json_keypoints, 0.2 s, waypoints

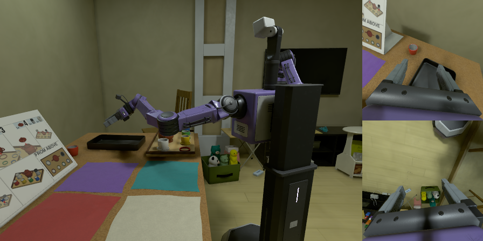R 474 -492 258, 0 0 -100, 0 100 0, 94. L 409 780 154, 10 85 -52, 99 -12 0, 74. Base. Camera -759 782 410, 91 -34 -22, -35 -94 -1
{"right": {"points": [474.4, -491.6, 378.4, 474.3, -548.5, 258.4, 474.3, -434.5, 258.5]}, "left": {"points": [397.1, 678.0, 216.0, 455.9, 774.5, 154.1, 362.6, 785.7, 154.2]}, "base": [0.0, 0.0, 0.000]}

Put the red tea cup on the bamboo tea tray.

{"right": {"points": [474.2, -491.7, 378.4, 474.3, -548.7, 258.4, 474.3, -434.7, 258.4]}, "left": {"points": [366.8, 737.8, 195.5, 437.8, 827.7, 136.5, 346.6, 850.6, 136.6]}}
